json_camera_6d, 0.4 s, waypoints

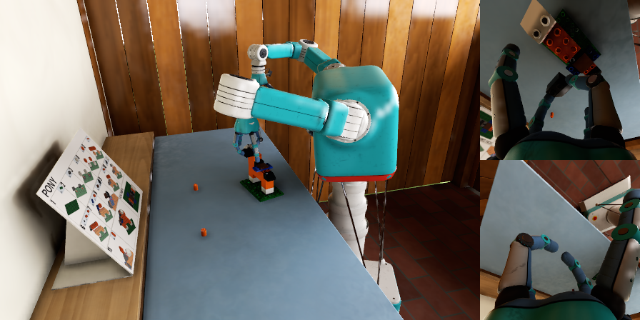R 88 -277 1622, 5 90 43, 8 43 -90, 11, tips 0 -13 111, 96 0 108, 0 12 111, -92 0 112. L 27 -31 1204, 5 90 43, 92 -21 33, 26, tips 0 20 121, 76 0 121, 0 -19 122, -76 0 122. Base. Camera 651, -5 -90 -43
{"right": {"position": [0.088, -0.277, 1.622], "rotation": [0.995, -0.081, 0.054, 0.084, 0.430, -0.899], "gripper": 0.011, "thumb": [0.000, -0.013, 0.111], "index": [0.096, 0.000, 0.108], "middle": [0.000, 0.012, 0.111], "ring": [-0.092, 0.000, 0.112]}, "left": {"position": [0.027, -0.031, 1.204], "rotation": [-0.388, -0.383, 0.839, 0.921, -0.206, 0.332], "gripper": 0.026, "thumb": [0.000, 0.020, 0.121], "index": [0.076, 0.000, 0.121], "middle": [0.000, -0.019, 0.122], "ring": [-0.076, 0.000, 0.122]}, "base": [0.000, 0.000, 0.000]}

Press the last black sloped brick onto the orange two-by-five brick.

{"right": {"position": [0.088, -0.278, 1.621], "rotation": [0.996, -0.071, 0.045, 0.071, 0.432, -0.899], "gripper": 0.012, "thumb": [0.000, -0.013, 0.111], "index": [0.096, 0.000, 0.108], "middle": [0.000, 0.013, 0.111], "ring": [-0.095, 0.000, 0.109]}, "left": {"position": [0.053, -0.048, 1.243], "rotation": [-0.352, -0.395, 0.849, 0.935, -0.196, 0.296], "gripper": 0.011, "thumb": [0.000, -0.002, 0.109], "index": [0.076, 0.000, 0.121], "middle": [0.000, 0.011, 0.101], "ring": [-0.076, 0.000, 0.122]}, "base": [-0.001, 0.000, 0.001]}
